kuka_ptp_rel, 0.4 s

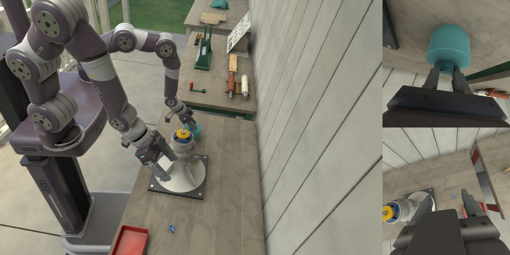R joints 13 0 30 133 0 -21 1, 408 -269 363, 59 -14 -79, -23 -97 -1, 73. L joints 7 66 23 92 0 -38 0, 521 249 90, 58 8 -81, -13 99 0, 33. Torso joints 827. Base. Camera 424 -764 988, 6 74 -67, 100 -1 8

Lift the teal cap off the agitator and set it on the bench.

R: PTP_REL {A1 -0.06, A2 0.07, A3 0.00, A4 -0.08, A5 0.11, A6 0.02, A7 -0.07}
L: PTP_REL {A1 0.03, A2 1.24, A3 -0.11, A4 -1.23, A5 -0.03, A6 0.12, A7 0.00}
L: GRIP(20.2)
